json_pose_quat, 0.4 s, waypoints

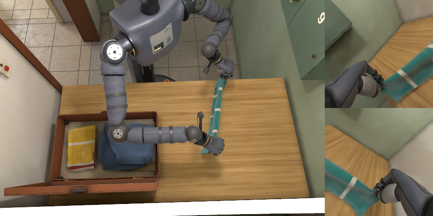R 612 -84 175, 8 6 -99, 78 61 10, 0, tips 14 38 125, 22 52 126, 1 53 126, -13 47 122, -28 49 109. L 374 223 174, 9 6 -99, -84 -53 -10, 2, tips 17 -36 124, 22 -53 126, 9 -53 125, -12 -47 121, -28 -49 110. Base. Camera 662 -431 1402, -28 21 -94, 65 76 -2
{"right": {"position": [0.612, -0.084, 0.175], "rotation": [0.024, 0.438, 0.898, 0.046], "gripper": 0.000, "thumb": [0.014, 0.038, 0.125], "index": [0.022, 0.052, 0.126], "middle": [0.001, 0.053, 0.126], "ring": [-0.013, 0.047, 0.122], "little": [-0.028, 0.049, 0.109]}, "left": {"position": [0.374, 0.223, 0.174], "rotation": [0.045, -0.874, 0.484, -0.024], "gripper": 0.002, "thumb": [0.017, -0.036, 0.124], "index": [0.022, -0.053, 0.126], "middle": [0.009, -0.053, 0.125], "ring": [-0.012, -0.047, 0.121], "little": [-0.028, -0.049, 0.110]}, "base": [0.000, 0.000, 0.000]}

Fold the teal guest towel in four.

{"right": {"position": [0.612, -0.084, 0.176], "rotation": [0.024, 0.440, 0.897, 0.045], "thumb": [0.022, 0.086, 0.096], "index": [0.018, 0.024, 0.111], "middle": [0.005, 0.038, 0.118], "ring": [-0.013, 0.047, 0.121], "little": [-0.027, 0.049, 0.109]}, "left": {"position": [0.373, 0.223, 0.174], "gripper": 0.000, "thumb": [0.021, -0.080, 0.098], "index": [0.019, -0.024, 0.112], "middle": [0.005, -0.041, 0.118]}, "base": [0.000, 0.000, 0.001]}
